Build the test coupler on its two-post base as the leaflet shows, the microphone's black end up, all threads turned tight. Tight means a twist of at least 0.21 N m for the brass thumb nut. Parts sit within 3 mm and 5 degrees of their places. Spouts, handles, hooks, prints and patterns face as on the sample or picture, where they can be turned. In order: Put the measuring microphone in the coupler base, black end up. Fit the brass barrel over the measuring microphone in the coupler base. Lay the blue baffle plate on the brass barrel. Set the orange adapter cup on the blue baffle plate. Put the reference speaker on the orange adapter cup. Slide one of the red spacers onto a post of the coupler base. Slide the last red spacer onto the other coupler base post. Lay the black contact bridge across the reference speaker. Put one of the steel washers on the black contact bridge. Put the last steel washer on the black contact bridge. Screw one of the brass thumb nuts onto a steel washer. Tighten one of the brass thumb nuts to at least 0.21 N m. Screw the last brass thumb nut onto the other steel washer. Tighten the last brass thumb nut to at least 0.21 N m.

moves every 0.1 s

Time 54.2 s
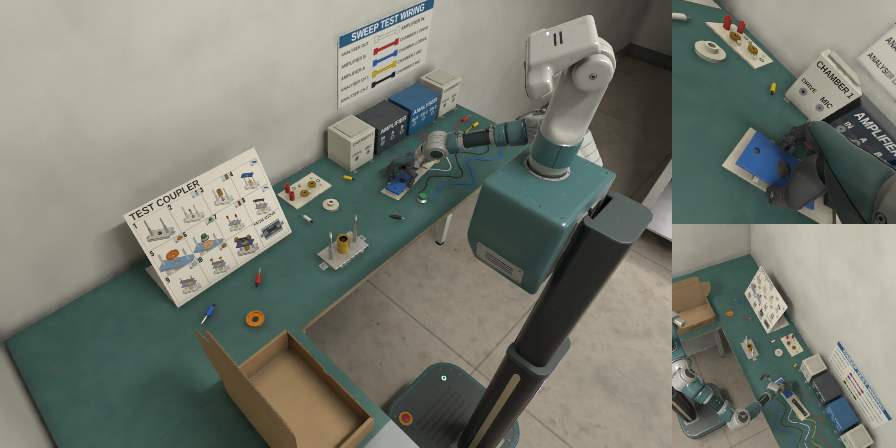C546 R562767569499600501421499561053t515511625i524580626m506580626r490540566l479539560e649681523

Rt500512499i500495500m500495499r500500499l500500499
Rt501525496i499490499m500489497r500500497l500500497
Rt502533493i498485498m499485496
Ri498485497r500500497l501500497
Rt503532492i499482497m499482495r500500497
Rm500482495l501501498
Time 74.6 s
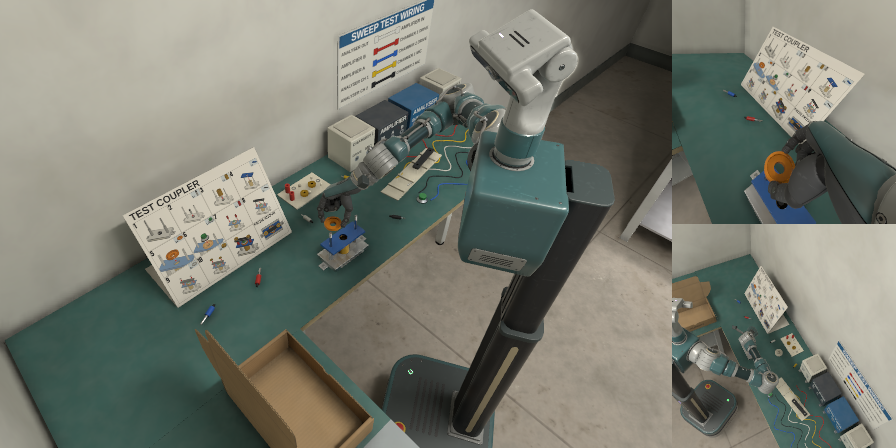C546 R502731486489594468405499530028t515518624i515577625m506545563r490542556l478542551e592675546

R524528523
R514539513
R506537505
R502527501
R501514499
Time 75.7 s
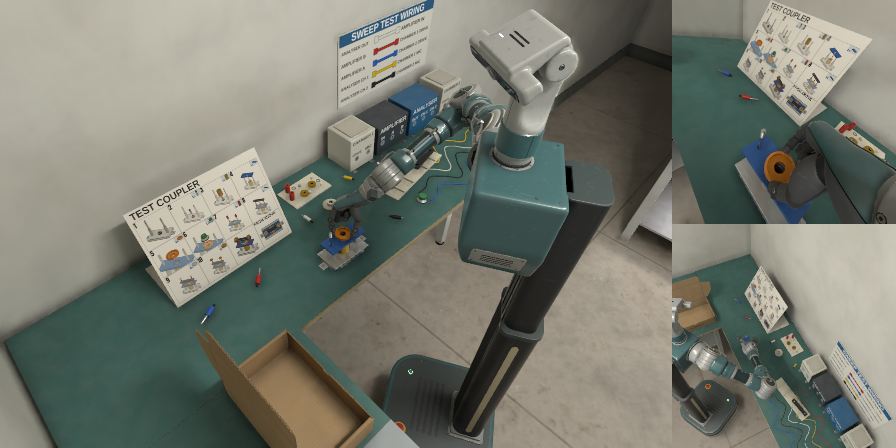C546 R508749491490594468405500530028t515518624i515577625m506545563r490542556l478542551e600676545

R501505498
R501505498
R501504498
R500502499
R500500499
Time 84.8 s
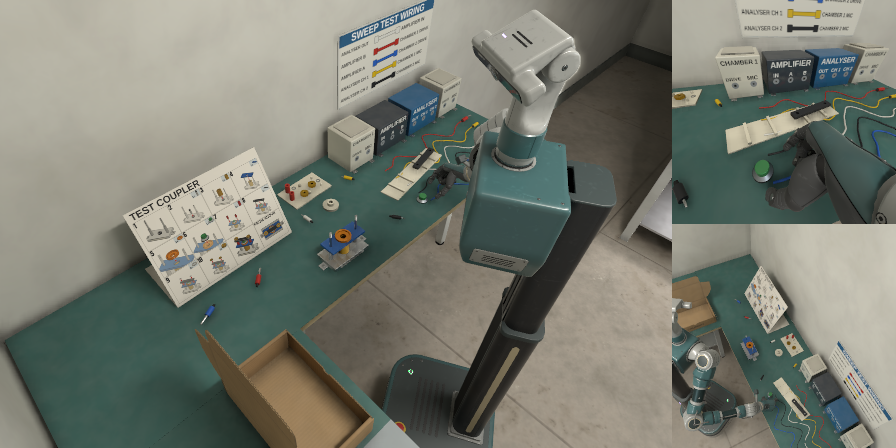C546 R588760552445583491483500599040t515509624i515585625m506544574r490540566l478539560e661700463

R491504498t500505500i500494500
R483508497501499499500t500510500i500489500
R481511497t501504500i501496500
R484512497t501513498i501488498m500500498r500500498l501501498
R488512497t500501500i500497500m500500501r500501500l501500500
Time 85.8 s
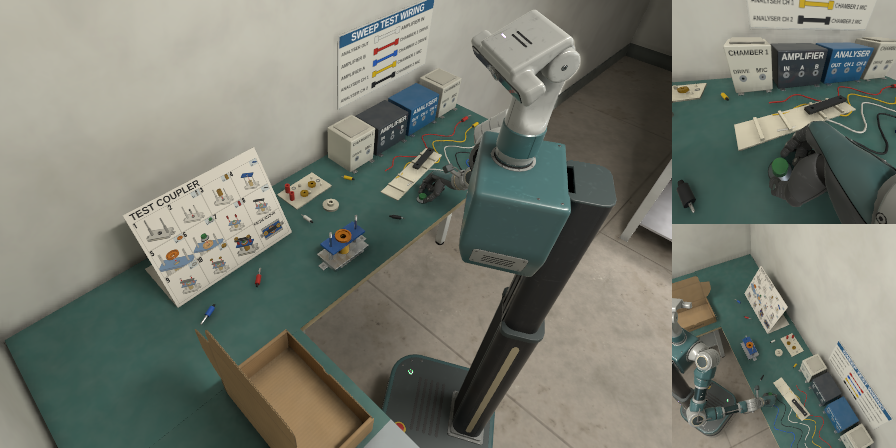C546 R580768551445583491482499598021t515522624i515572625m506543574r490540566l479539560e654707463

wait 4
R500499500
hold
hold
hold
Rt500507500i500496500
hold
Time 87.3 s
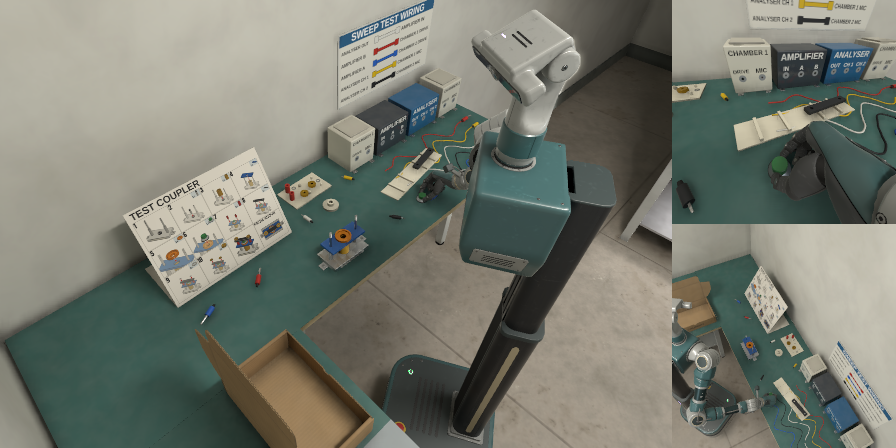C546 R580767551445583491482499598011t515530625i516568626m506543574r490540566l479539560e654707464

Rt500503499i500497499
Rt500507498i500493498m500500497r500500497l500500498
Rt501511497i501491497l501500497
Rt501510497m501500497r500500497
Rt501511497i501490498m500500497r500500497l501501497
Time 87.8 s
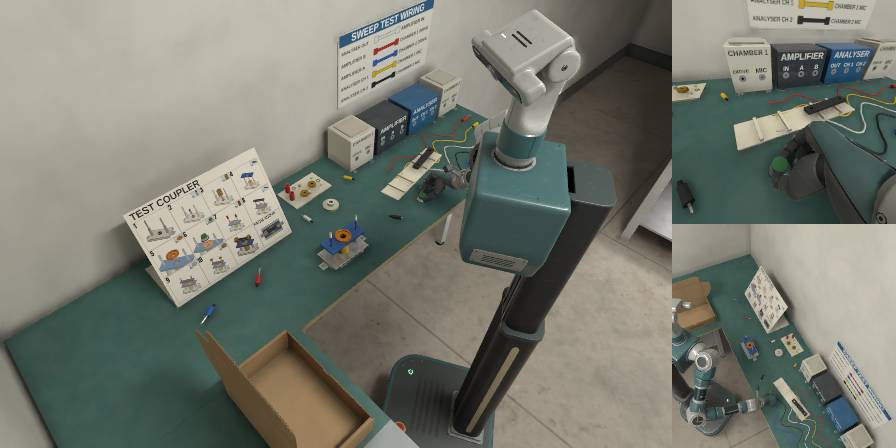C546 R580767551445583491482499598009t515531624i515567625m506544571r490540563l479539557e654707464

Rt501510497m500500497r500500497
Rm500500497r500500497l500500498
Rm500500497r500500497l500500498
R499495498
R497487497m500500497r500501497l500501498
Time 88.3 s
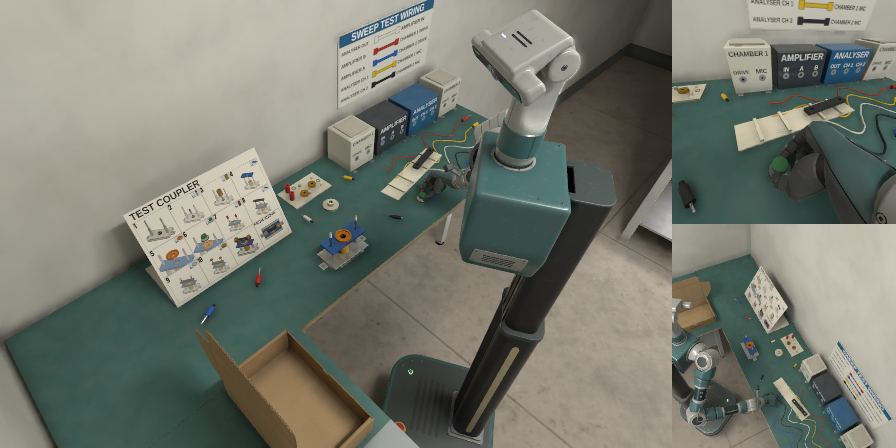C546 R580766551445583491482499598009t515531624i515567625m506544567r490540559l479540553e655707463

R489480491500498500500
R477478482500494500500m500500497l500501498
R469478474500490500500m500501498r499501499
R464478471500488500500
R463477471500486500500
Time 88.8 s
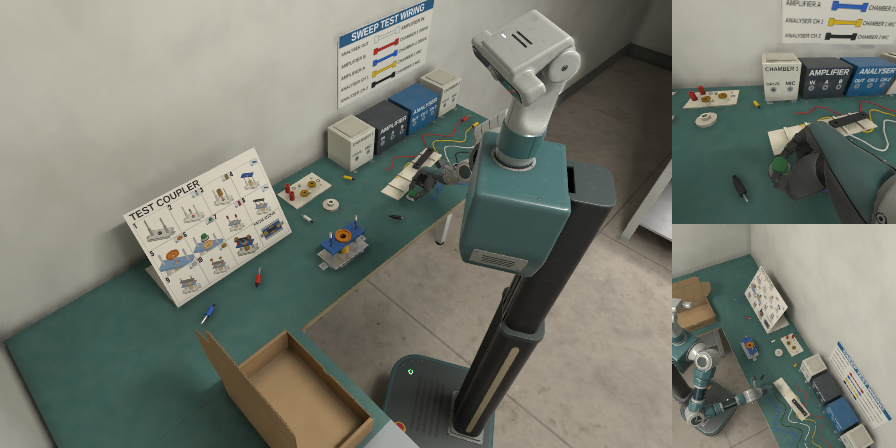C546 R566755539447583483468499595010t515531624i515567625m506545563r490541557l478541551e655707462

R462476471500485500500t500509497r500502499l500501499
R462476471500484500500e501499522
R462476470500484500500e500499527
R463476470500483500500
R463476470500483500500
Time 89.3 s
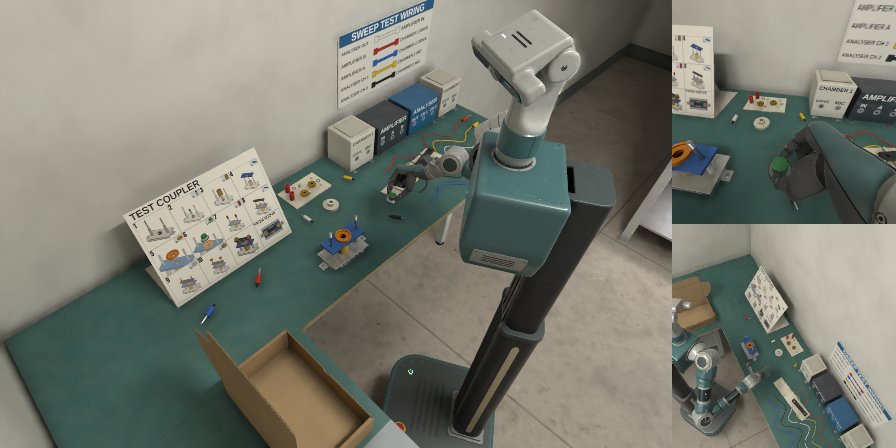C546 R547742523455584469442499581010t515530624i515566625m506545563r490543556l478542550e654707472

R462477470499483500500
R462477470499483500500e485503542
R462477470500483500500e481502546
R462476470500483500500e474505545
R462479469500483500500
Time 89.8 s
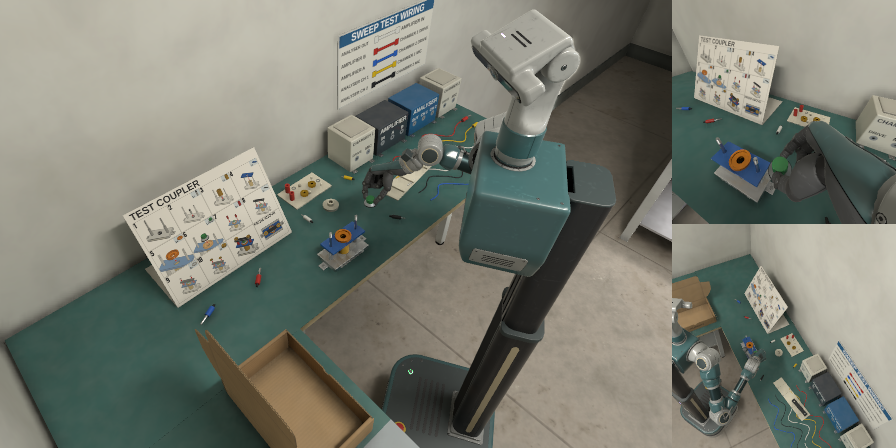C546 R528730507467584456420499560010t515530624i515566625m506545563r490543556l478542550e644710494

R461482468500484500500
R461493468500484500500
R462507470500485501500
R470523476499486501500
R481535484499488500500
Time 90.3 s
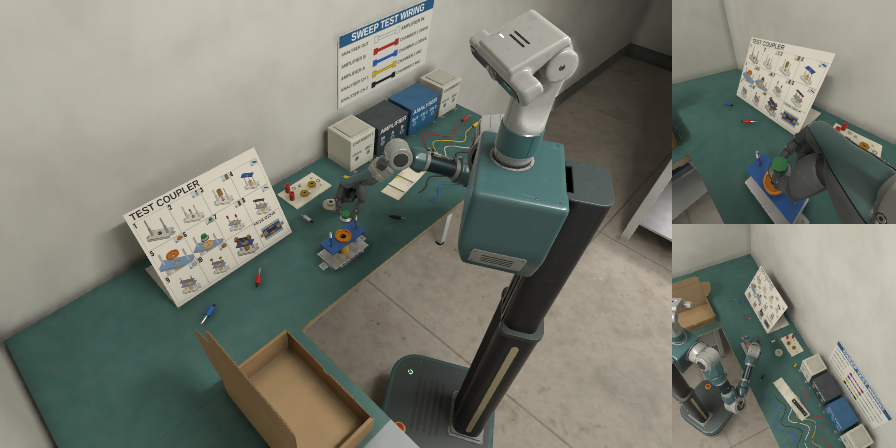C546 R510733493481584449406500535010t515530624i515566625m506545563r490543556l478542550e623715507

R491537492500491500500
R497532497500495501500
R500520498
R501509498
hold
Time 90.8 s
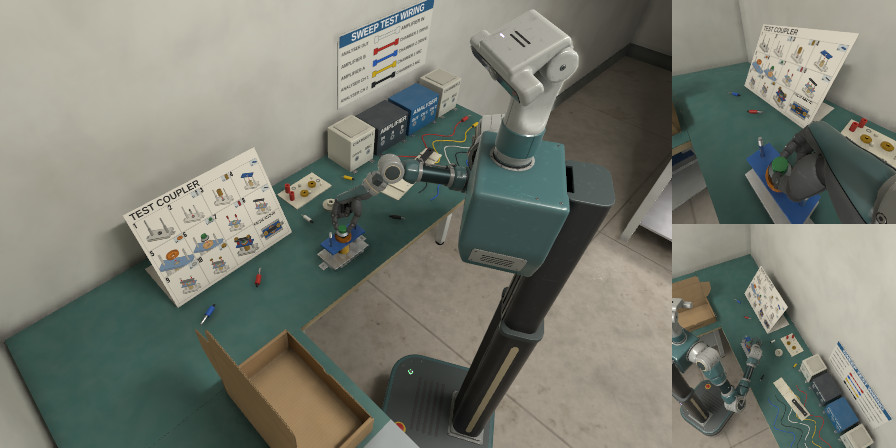C546 R508745491484584448404499529010t515530624i515566625m506545563r490543556l478542550e622716507

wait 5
R501499499
hold
hold
hold
R501503498
R502506498
R502507498
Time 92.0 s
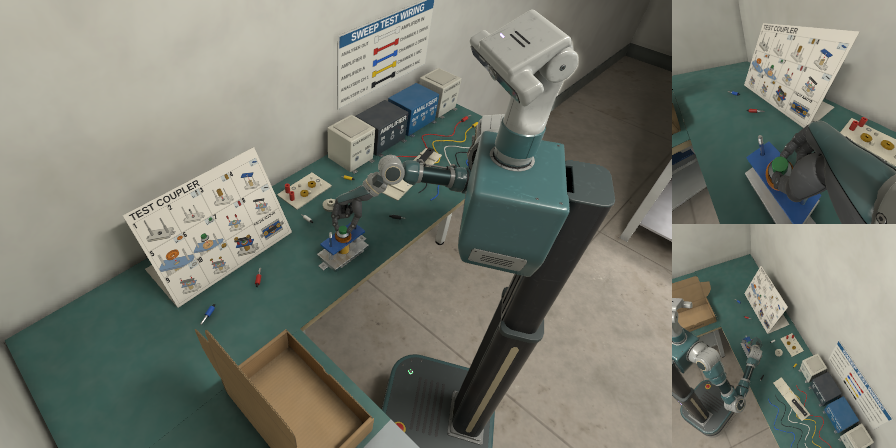C546 R509746491483584448404499529010t515530624i515566625m506545563r490543556l478542550e622716506

R501506499
R500505499
R500505499t500509498i502489497
hold
hold
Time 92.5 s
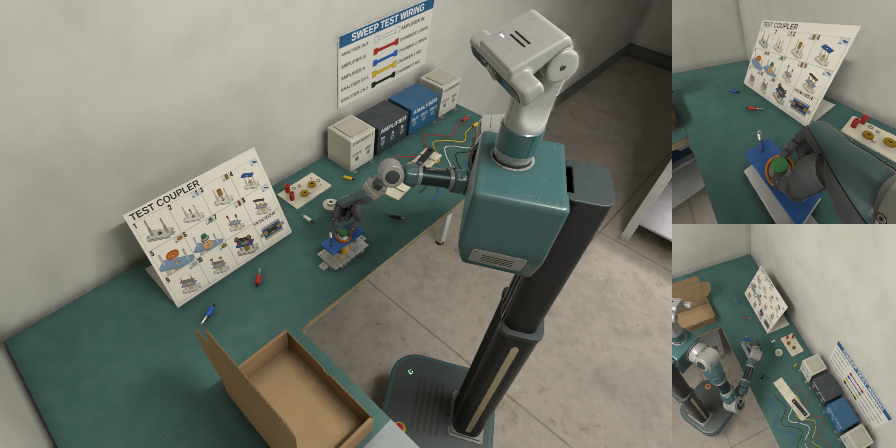C546 R509749491483584448404499529010t514530624i515566625m506545563r490543556l478542550e622716505

hold
Rt500505499i501495499
Rt500501500i499500500
Rt500499500i500501500
Rt500498500i500502500
Rt500498500i500502500
Rt500497500i500503500
Rt500494500i500504500m500499504r500498504l500498503
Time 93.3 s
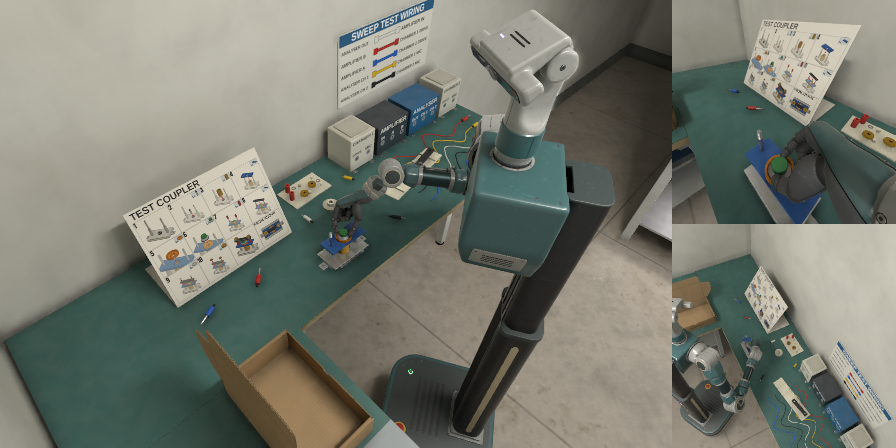C546 R509749491483584448404499529015t514527624i515569625m506545563r490543556l478542550e622716505

Rm500500506r500499503l500499503
Rt501497500m500500506r500498507l501498505
Rt501499500m500500506r500500504l501499502
Rm500499505r500500504l501498503
Rm500500502r500500502l501499503
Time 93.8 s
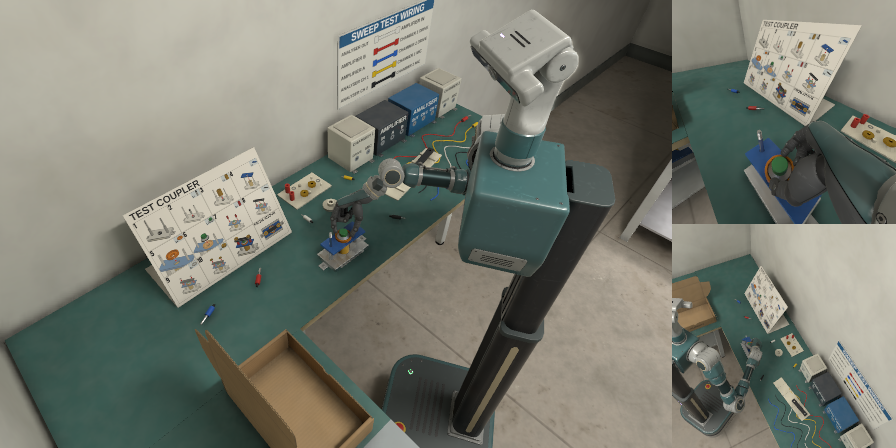C546 R509749491483584448404499529021t515522624i515572625m506543572r490541563l479539556e622716505

Rm500500502r500500502
Rr500500502l500500502
Rr500499501
R499495500r500499501l500500501
R498487503
R493482513499503500500
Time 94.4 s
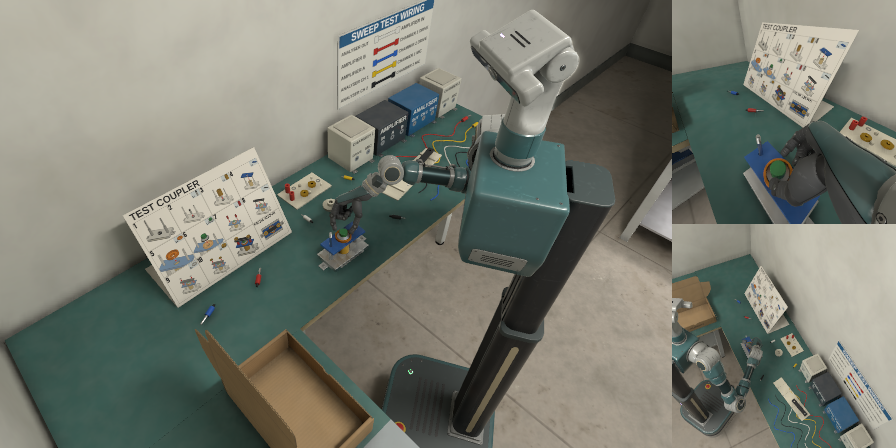C546 R508745493483584448405500530021t515522624i515572625m506543574r490540566l479539559e622716506

R487481525499509500500
R482482532498515501500
R482483533498518501500e486509494
R482485532498519501500
R482489532499519501500
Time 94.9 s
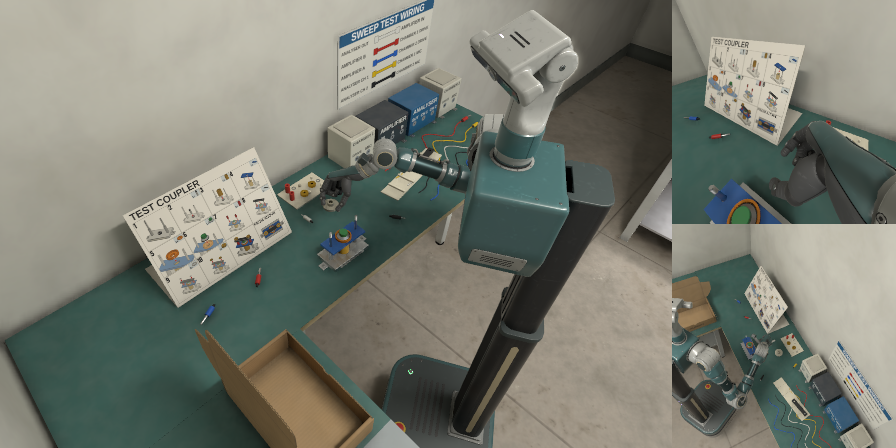C546 R498737510467581451417500556021t515522624i515572625m506543574r490540566l479539559e615719506

R483495532499519502500
R484500531499519502500
R484505530498519502500
R484509528499519502500
R484513528499519502500
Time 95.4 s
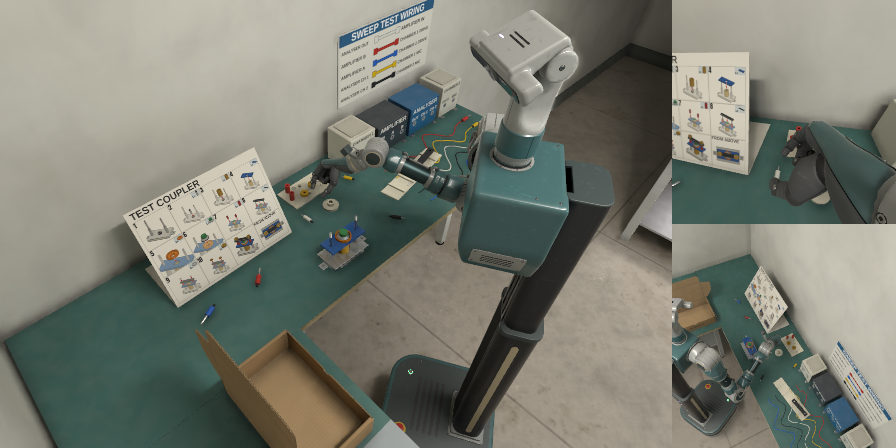C546 R489739527450578463441499580021t515522624i515572625m506543574r490540566l479539559e605724499

R484515528499520502500
R484518528499520502500
R484521527500519502500
R484524527500519502500
R484526527500518502500e472502487
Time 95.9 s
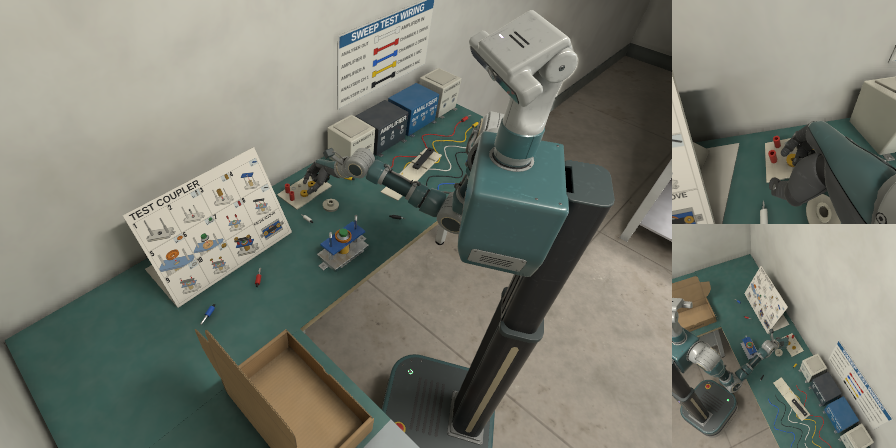C546 R479750543437575481472500596021t515522624i515572625m506543574r490540566l479539559e590728489

R486524524500514502500e478498499
R489518520501509501500e483496505
R493511513e488497505
R497505505
hold
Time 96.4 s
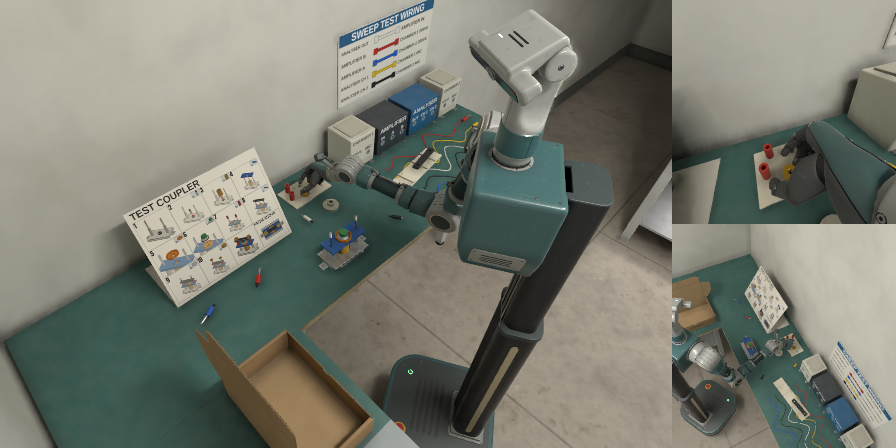C546 R475757552434575489482499598021t515522624i515572625m506543574r490540566l479539559e583727489

hold
hold
R492503497t500501500i500499500
R484507496t501508499i501492499m500500499r500500499e487497504
R482510496t500502500i500498500m500500501r500500501e488495508
R486512498500501500500t500506499i500494499m499500500r499500500e490496506
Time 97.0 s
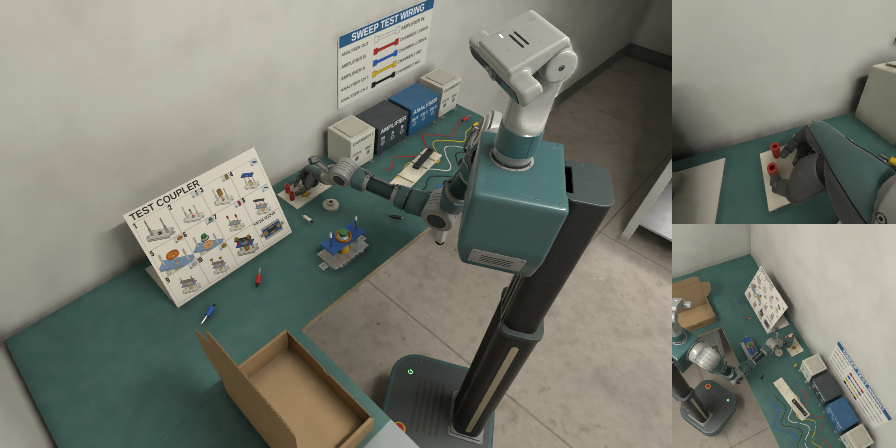C546 R470760551435575489482499598014t516526624i516568625m506543574r490540566l479539559e579726490

R491511497t499498500i499501500m500500501r500500501
R494510497
R497505498
hold
R501499499
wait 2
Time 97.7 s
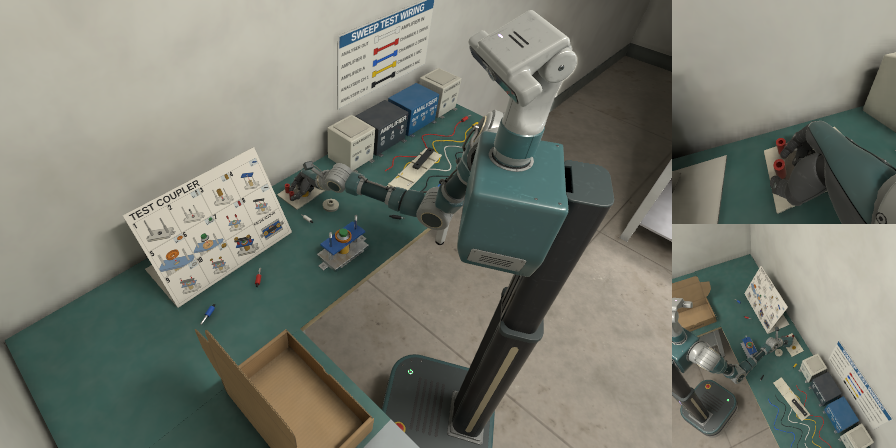C546 R466764550434575489483499598017t515524624i515569625m506543574r490540566l479539559e576726490

hold
Rt500504500i500496500
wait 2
Rt500503500i500496500
Rt500503500
Ri500496500
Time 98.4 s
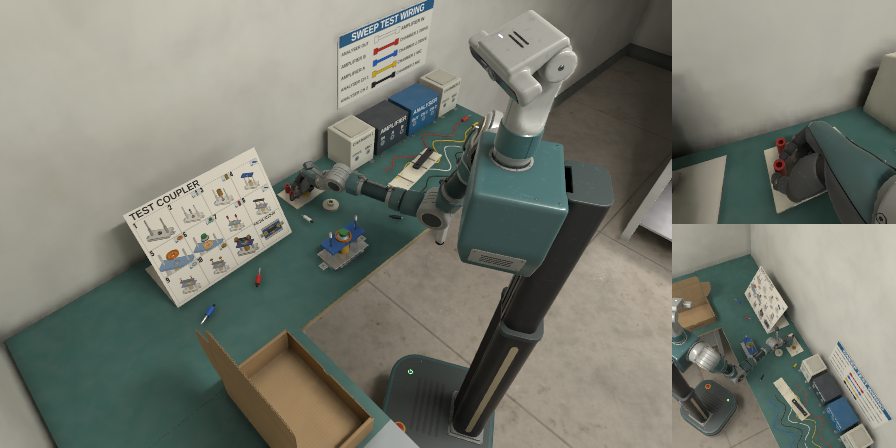C546 R466764550434575489483499598009t515530624i515563625m506543574r490540566l479539559e576726490

Rt500503500i500496500
Rt500503500i501496500
Rt500501500i500499500
Rt501504498i501495498m500500498r500500498l500501499
Rt501508498i501492497m500500497r500500497l501500497
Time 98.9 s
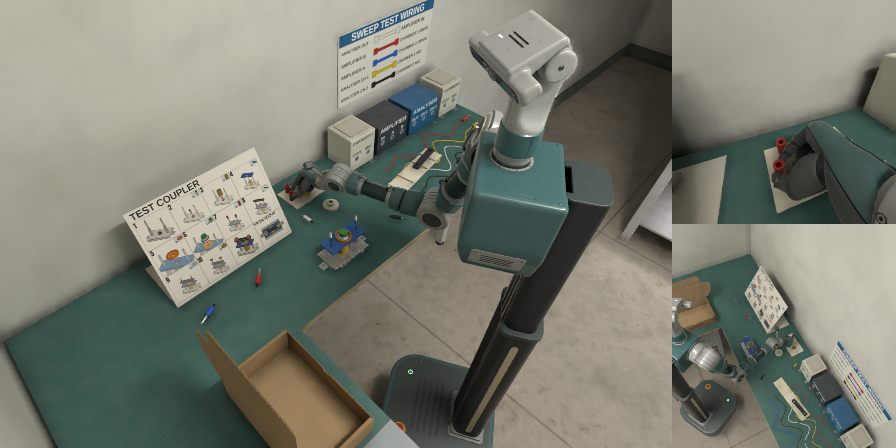C546 R466764550434575489483499598006t515531624i516561625m506543574r490540566l479539559e576726490

Ri501493498m500500497r500500497l501500497
Rt500508498m500500497r500500497l501501497
Rm500500497r500500497l501500498
Ri501493498m500500497r500500497l500500498
Ri501492498m500500497r500500497l500500498
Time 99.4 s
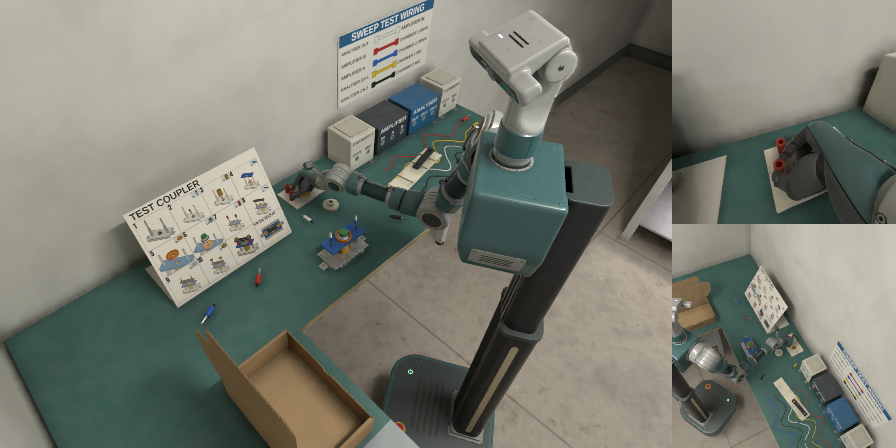C546 R466764550434575489483499598005t516532624i516560625m507544569r490540561l479539554e576726490

hold
R501494497m500500497r500501497l500501498
R502486495
R506481486500497500500t500508498m500500497
R512479473500491500500m500500497r499501499l500501499
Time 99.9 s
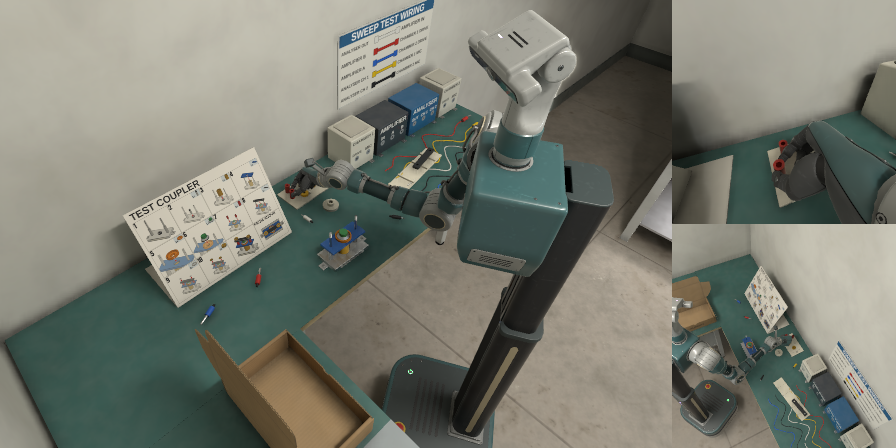C546 R468759546435575487480499598005t515532624i516560625m507544565r490541557l479540552e578727490

R516481465500485500500
R516481463500482501500m500501499l500501499
R515483464500481500500r500501499e533494523
R514483465500480500500
R514484466500480500500
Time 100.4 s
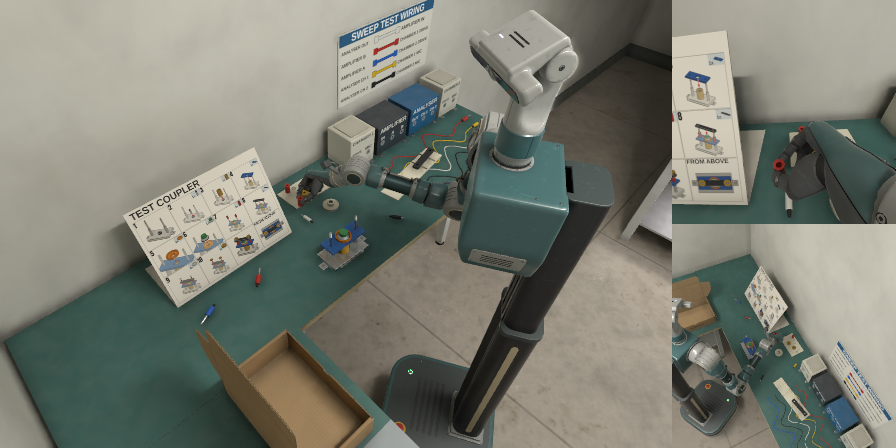C546 R476749527442575467450499586005t515532624i516560625m507545563r490542556l478542551e595726497

R513484466499480500500
R513484467499480500500
R513484468500480500500
R513485468500480500500
R513484467499480500500
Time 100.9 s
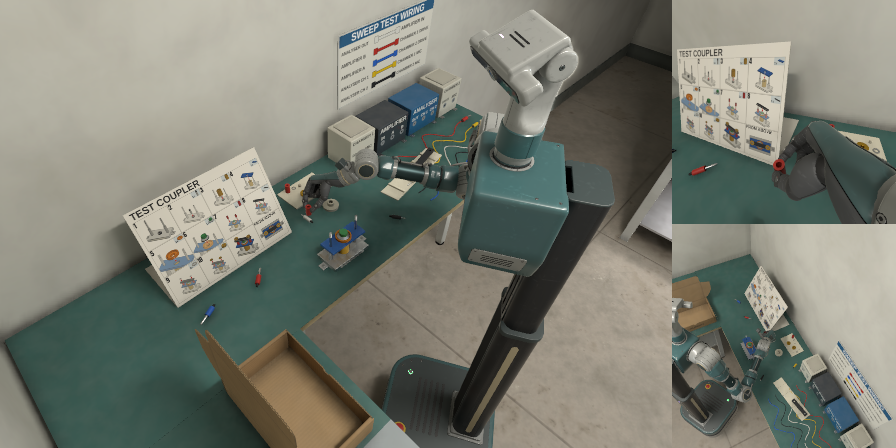C546 R483742510458575449423499564005t515532624i516560625m507545563r490542556l478542551e604718510

R513483466499481500500
R513483465500481500500
R514482464500481500500
R514482463500481500500
R513483466499486500500
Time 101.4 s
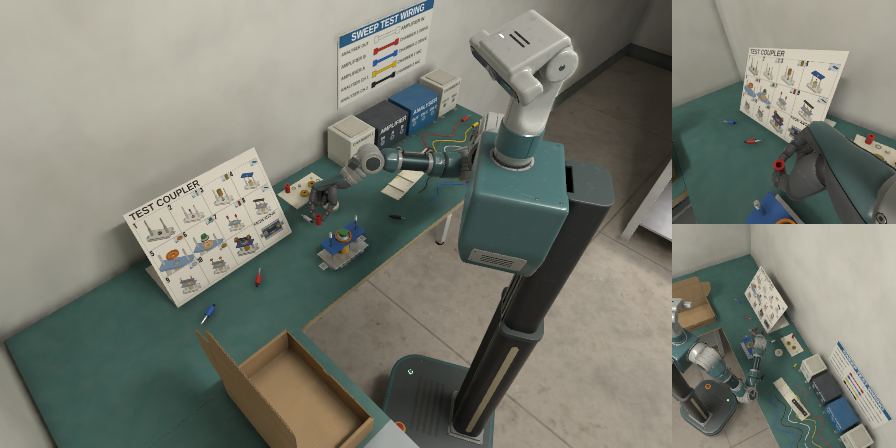C546 R491733491477575438406500534005t515532624i516560625m507545563r490542556l478542551e606711519

R511486472499492500500
R508491481
R504496491500499500500
hold
hold
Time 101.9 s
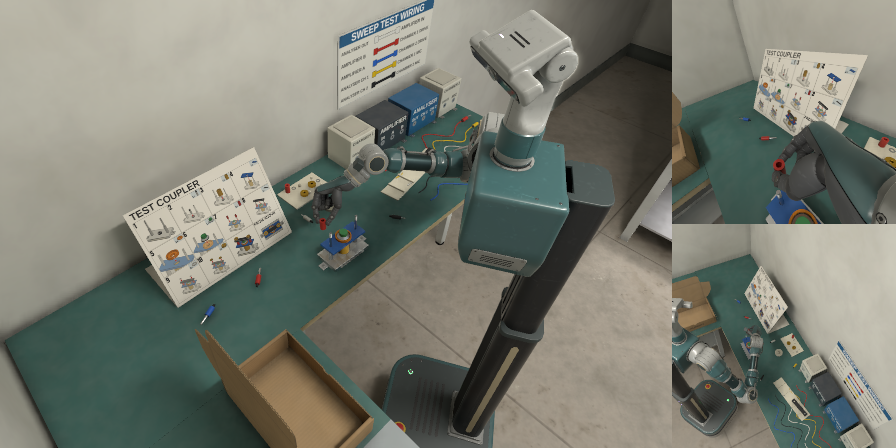C546 R493730484480575437405500530005t515532624i516560625m507545563r490542556l478542551e607711520

hold
R507501497500500501500
R514502495
R515505494
R511507495
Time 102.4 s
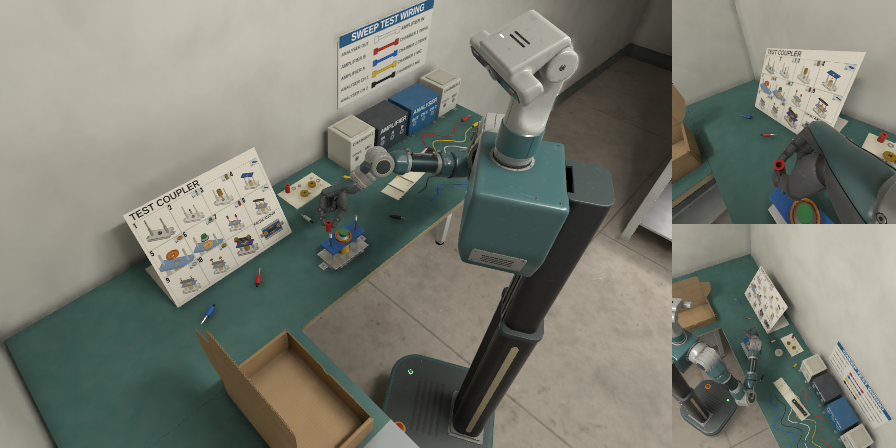C546 R498731483479575437405499530005t515532624i516560625m507545563r490542556l478542551e611710519

R505507497
R502506499
R500506499
R500507499
R501510498
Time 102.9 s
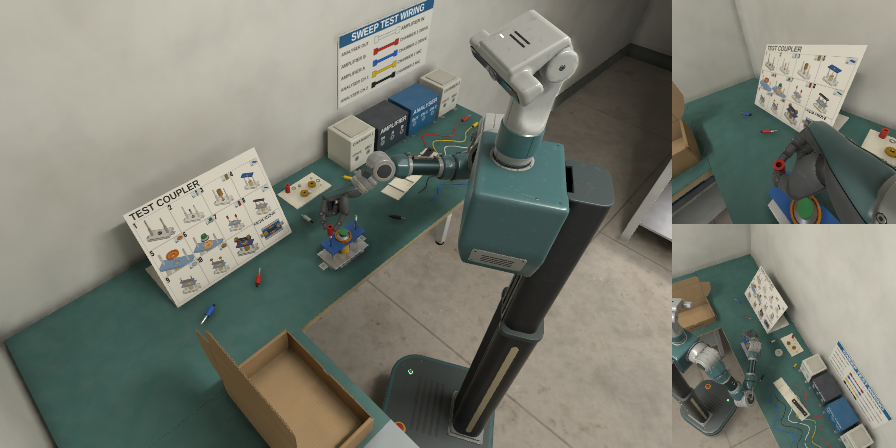C546 R498735483479575437405499530005t515532624i516560625m507545563r490542556l478542551e613711518

R501514499
R500517499
R500518499
R500518499
R500517499
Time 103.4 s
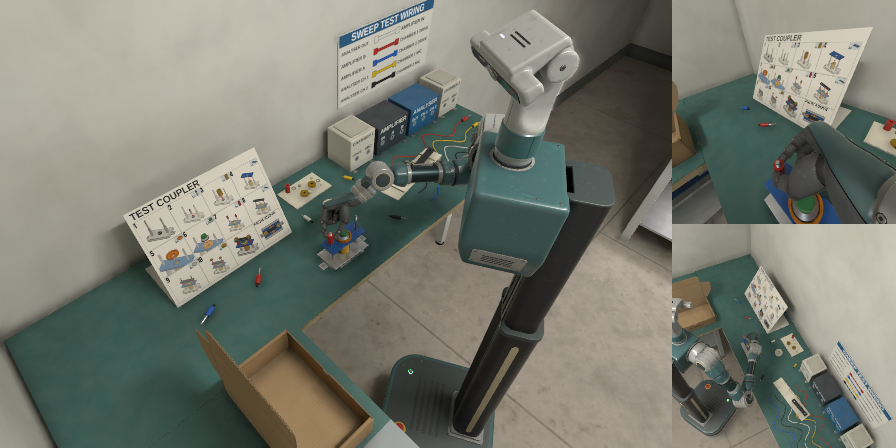C546 R499744483480575437405499530006t515531624i516559625m507545563r490542556l478542551e614712516

R500513498
R500509499
R500504499
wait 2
Rt500504499i500497499
Rt500499500i500499500
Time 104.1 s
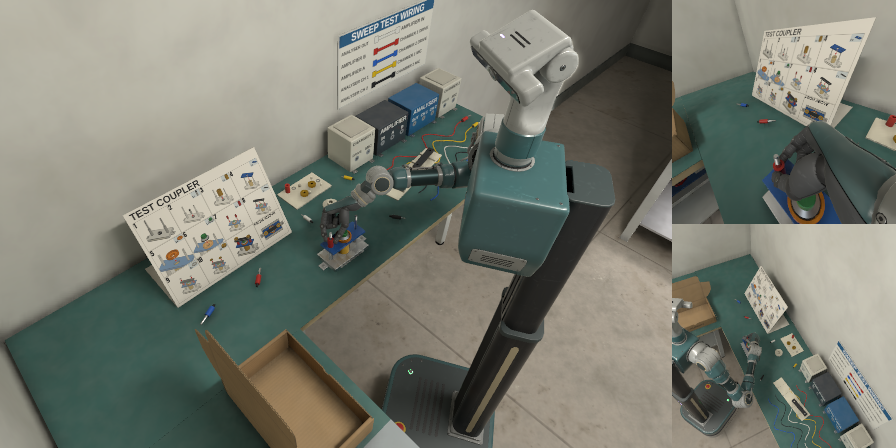C546 R499748483479575437405499530006t515531624i516559625m507545563r490542556l478542551e614713515

Ri500501500
Rt500499500i500502500
Rt500498500i500502500
Rt500498500i500503500
Rt500495500i499506500m500498503r500500503l500499503
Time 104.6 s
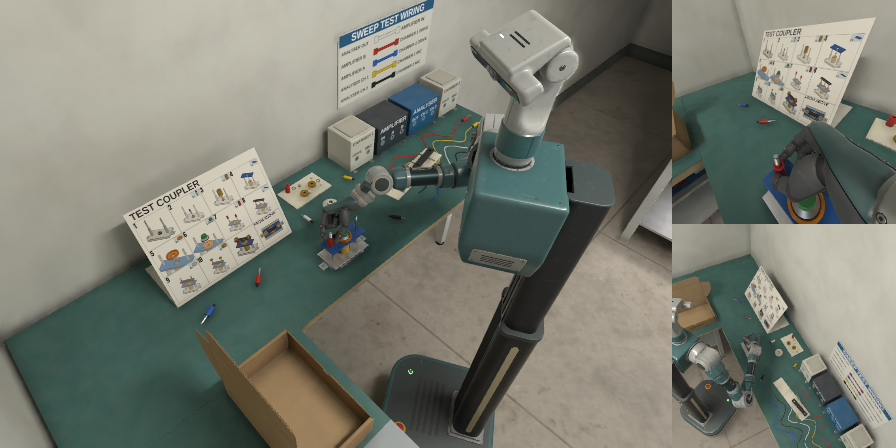C546 R498748483479575437405499530010t515528624i516562625m507545563r490542556l478542551e614713515

Rt500497500i499506500m500497504r500499504
Rm500499507r500497504l501498506
Ri500502500r500499505
Rm499500504r500500504l500500503
Rm499500502r500501503l500500502
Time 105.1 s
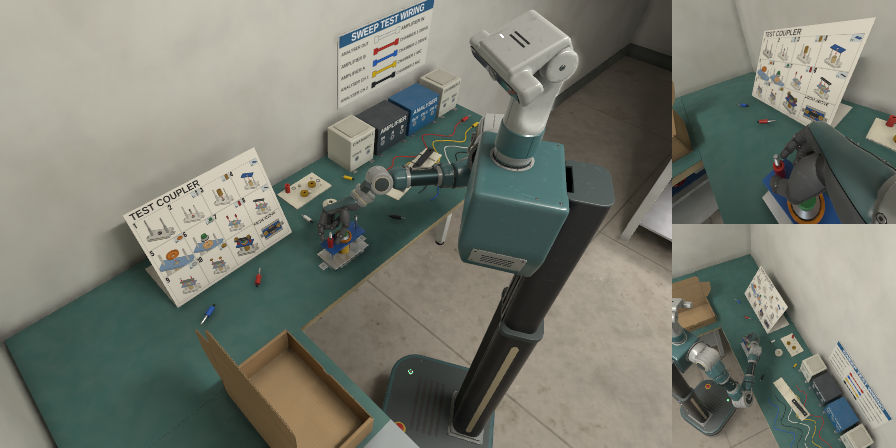C546 R498748483479575437405499530016t515525624i515568625m507543571r490540563l479539557e614713515

Rm500500502r500500502l500500502
Rm500500502r500500502
hold
R502498503t500499500i500501500m500501502r500500501
R504494511
R506491522500502501500
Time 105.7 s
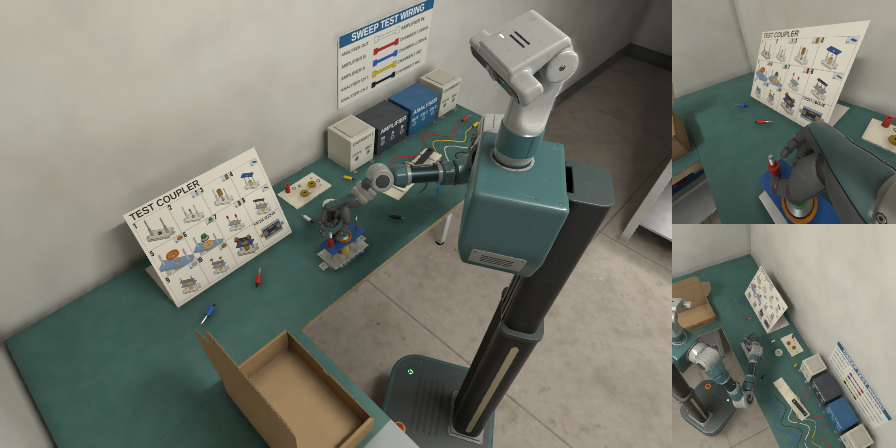C546 R499746486479575437405499530017t515524624i515570625m506543574r490540566l478539559e615711517

R508489533499505501500
R506490540498508501500
R501492546497510501500
R496497548497512501500
R491501548497513502500
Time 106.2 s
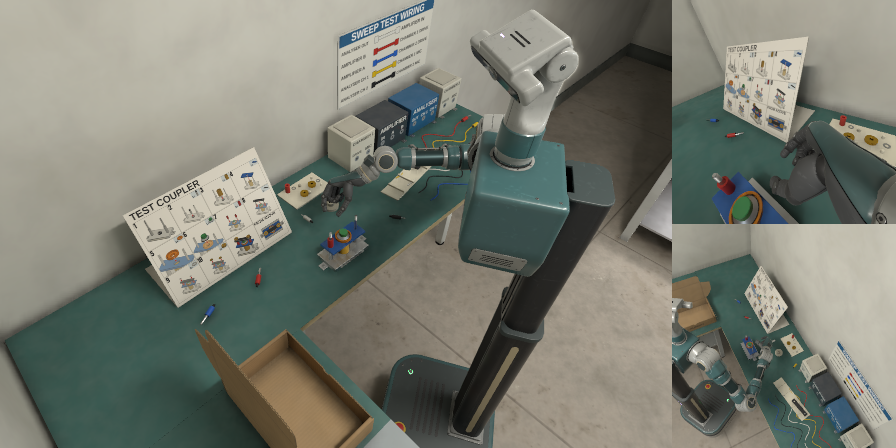C546 R499743510467571438411499546017t515524624i515570625m506543574r490540566l478539559e620704523

R487506546496514502500
R484509544496515502500
R481511543497515503500
R479513541498515503500
R478515540497515503500
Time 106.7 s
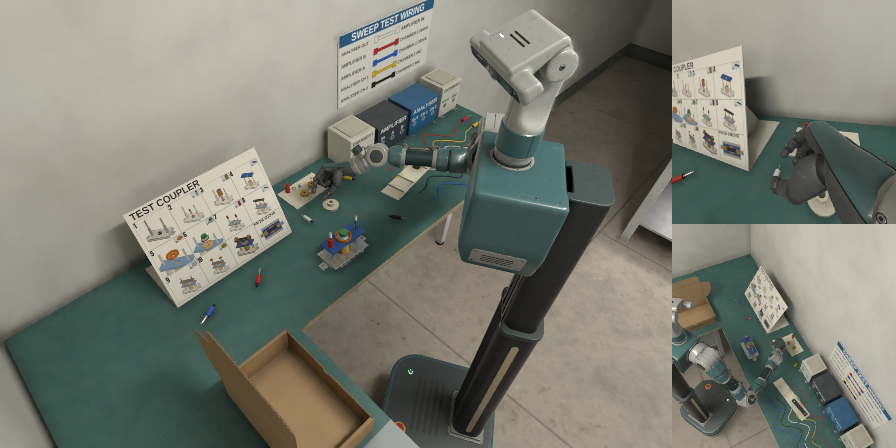C546 R489748534448565445427499568017t515524624i515570625m506543574r490540566l478539559e613708521

R478515540497514503500
R478515540498514503500
R478514540498514503500
R478514538499513502500
R479513537499511502500
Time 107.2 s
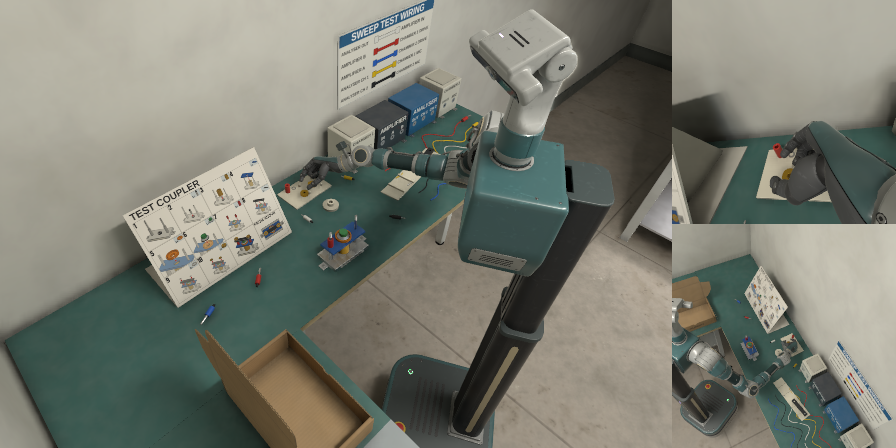C546 R477756556433559456445499583017t515524624i515570625m506543574r490540566l478539559e596713518

R482511531499508502500
R486508524500505501500
R492504515
hold
R501499500
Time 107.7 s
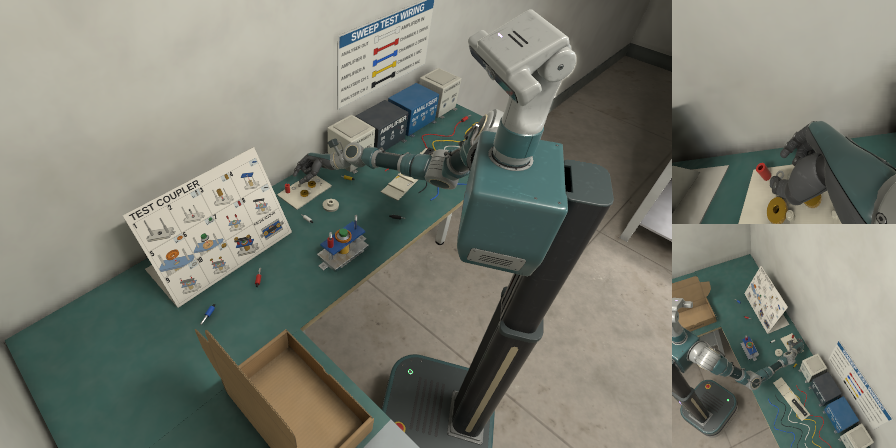C546 R471760566429558460450499587017t515524624i515570625m506543574r490540566l478539559e584713518

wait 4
R500498498
hold
hold
hold
R493501494
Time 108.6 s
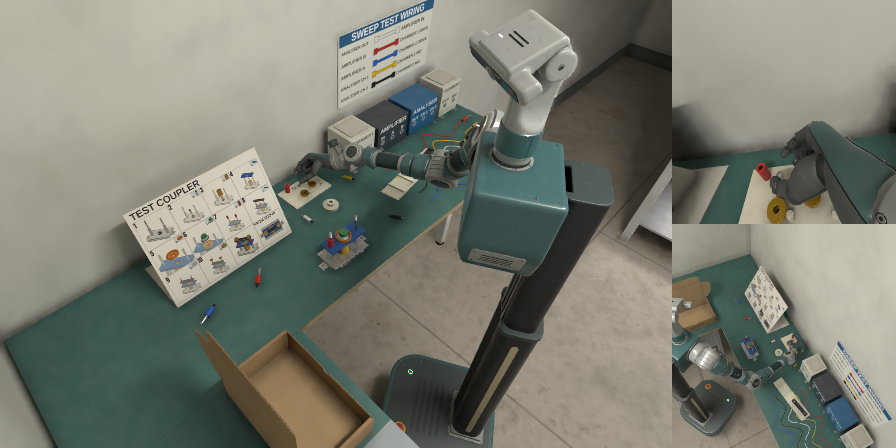C546 R471759566429558460450499587017t515524624i515570625m506543574r490540566l478539559e584713518

R485503489
R482505486
R484507488
R488508491500501501500
R492507493
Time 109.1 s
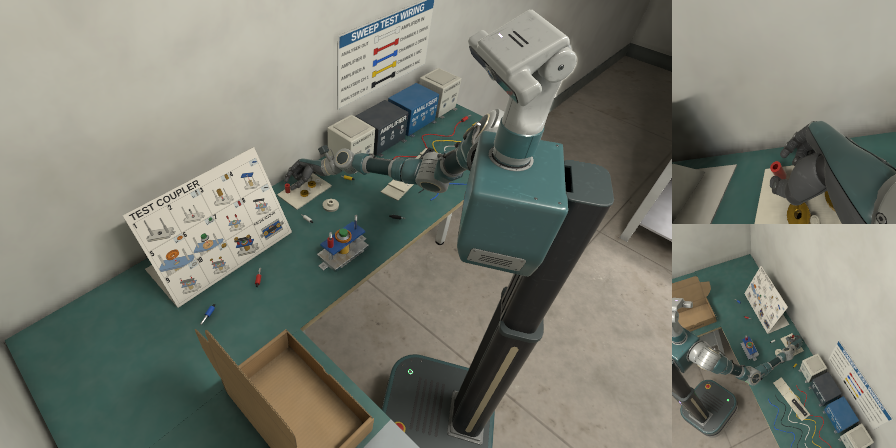C546 R463763561429558460450499587017t515524624i515570625m506543574r490540566l478539559e576714514

R497504496500500500500
hold
R501499499
hold
hold
Rt500503500i500497500
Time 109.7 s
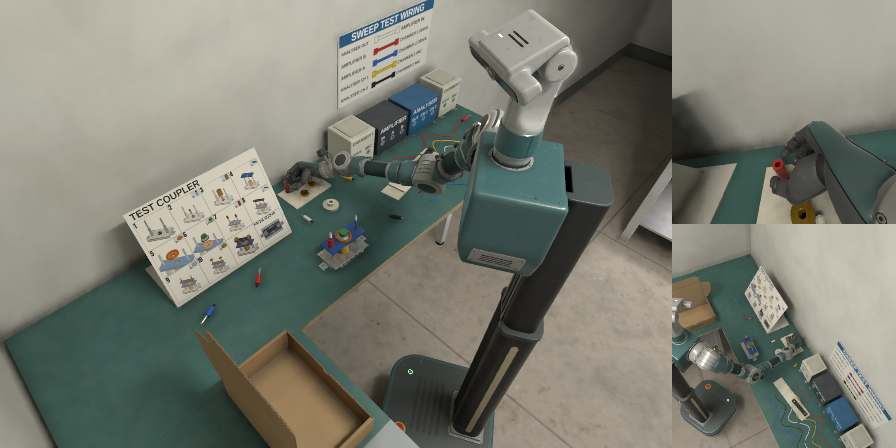C546 R462765561429558460450499587017t515524624i515570625m506543574r490540566l478539559e574714513

Rt500505500i500495500
Ri500495500
Rt500504500i500495500
Rt500504500i500495500
Rt500504500i500494500
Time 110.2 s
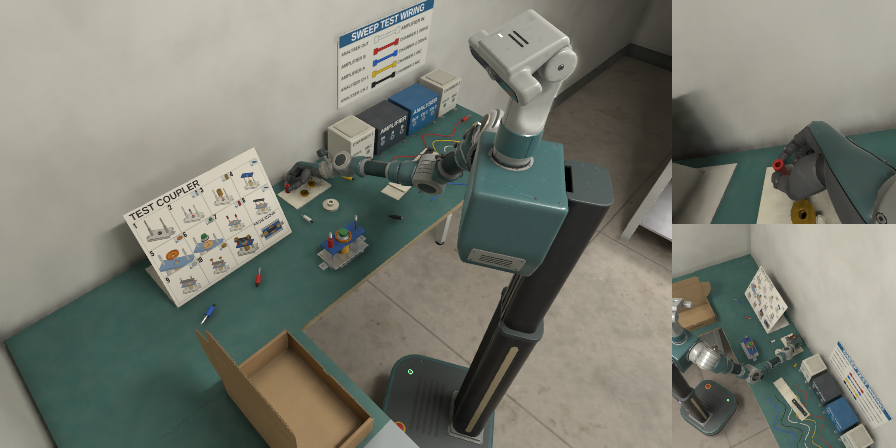C546 R462765561429558460450499587007t515531624i515562626m507543574r490540566l478539559e574714513

Rt500504500i501494500
Rt500500499i500498500
Rt500505498i501495498m500500499r500500499
Rt500509497i501491496m500500497r500500497l501500497
Rt501509498i501492497
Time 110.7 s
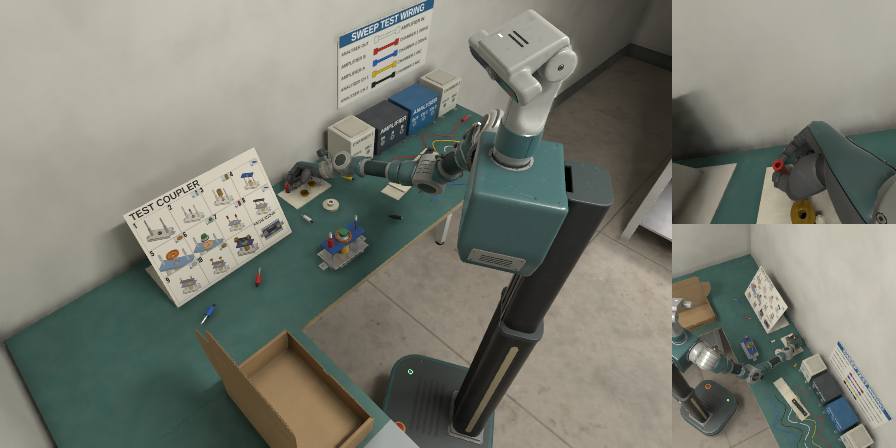C546 R462765561429558460450499587005t515532624i516559625m507544572r490540564l479540558e574714513

Rm500500497r500500497
Rm500500497r500500497l500500498
Rm500500497l500500498
Rm500500497r500500497l500501498
R501497498
R502490497m500500497r500501497l500501498
